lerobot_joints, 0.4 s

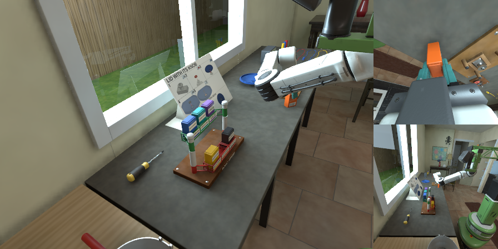R joints 0 58 77 77 -68 -83 -132, 688 -415 69, -14 -24 -96, 87 -50 0, 33. Torso joints 460. Base. Camera 342 707 622, 61 -58 -54, -73 -67 -10
{"j1.pos": 0.3, "j2.pos": 58.0, "j3.pos": 77.1, "j4.pos": 76.6, "j5.pos": -68.0, "j6.pos": -82.8, "j7.pos": -131.7, "grip.pos": 35, "t1.pos": 459.9, "forward.pos": 0.0, "left.pos": 0.0, "turn_left.pos": 0.0}

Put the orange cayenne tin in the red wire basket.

{"j1.pos": 0.3, "j2.pos": 58.3, "j3.pos": 76.8, "j4.pos": 76.8, "j5.pos": -68.2, "j6.pos": -83.2, "j7.pos": -131.9, "grip.pos": 0, "t1.pos": 459.8, "forward.pos": 0.0, "left.pos": 0.1, "turn_left.pos": 0.0}
